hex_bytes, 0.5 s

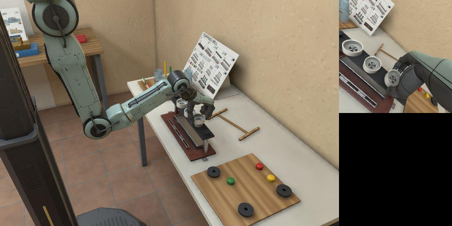R 119 742 1009, 0 100 0, 86 0 51, 51, tips 19 21 148, 31 91 150, 8 90 150, -14 51 67. Base. Camera 898, -1 58 82, 100 2 0

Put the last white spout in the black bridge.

7FF8008A2800800800AF8800800800800800800800800800800800800800800800
